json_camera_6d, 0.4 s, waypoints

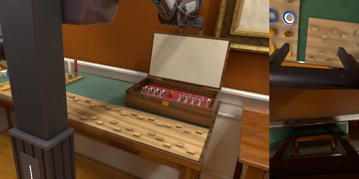R 314 -286 1229, 6 84 54, 89 20 -41, 88. L -431 -149 1143, -3 87 49, 90 24 -36, 110. Base. Camera 495, 5 -93 -36
{"right": {"position": [0.314, -0.286, 1.229], "rotation": [0.449, -0.500, 0.740, 0.892, 0.200, -0.406], "gripper": 0.088}, "left": {"position": [-0.431, -0.149, 1.143], "rotation": [0.427, -0.433, 0.794, 0.904, 0.237, -0.356], "gripper": 0.110}, "base": [0.000, 0.000, 0.000]}

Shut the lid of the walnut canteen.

{"right": {"position": [0.306, -0.284, 1.212], "rotation": [0.437, -0.567, 0.698, 0.895, 0.198, -0.399], "gripper": 0.078}, "left": {"position": [-0.431, -0.149, 1.143], "rotation": [0.427, -0.433, 0.794, 0.904, 0.236, -0.357], "gripper": 0.110}, "base": [0.000, 0.000, 0.000]}
